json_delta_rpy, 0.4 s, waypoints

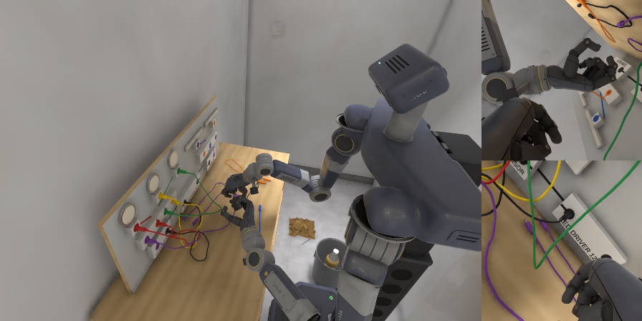R 482 -160 79, 2 -14 -99, 100 9 0, 12, tips 17 28 106, 18 66 108, 7 44 74, -10 40 66, -21 39 60. L 474 4 216, 92 -35 19, 35 94 0, 11, tips 18 -28 107, 17 -65 108, 6 -43 74, -10 -40 66, -21 -39 59. Base. Camera 302 626 878, 16 -79 -59, -98 -21 2

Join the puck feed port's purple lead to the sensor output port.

{"right": {"position": {"x": -0.8, "y": -4.0, "z": -26.8}, "rotation": {"roll": -0.4, "pitch": 0.2, "yaw": -1.4}, "thumb": {"thumb_x": 0.0, "thumb_y": 1.1, "thumb_z": 0.0}, "index": {"index_x": 0.0, "index_y": -1.6, "index_z": 0.0}, "middle": {"middle_x": 0.0, "middle_y": 0.0, "middle_z": 0.1}, "ring": {"ring_x": -0.1, "ring_y": 0.2, "ring_z": -0.6}, "little": {"little_x": -0.2, "little_y": 0.1, "little_z": -0.6}}, "left": {"position": {"x": 0.0, "y": 0.2, "z": 0.0}, "thumb": {"thumb_x": 0.0, "thumb_y": 0.2, "thumb_z": 0.1}, "index": {"index_x": -0.1, "index_y": -0.1, "index_z": 0.0}, "middle": {"middle_x": 0.0, "middle_y": 0.0, "middle_z": 0.1}, "ring": {"ring_x": -0.1, "ring_y": -0.7, "ring_z": 0.0}, "little": {"little_x": 0.3, "little_y": 0.0, "little_z": 0.1}}}
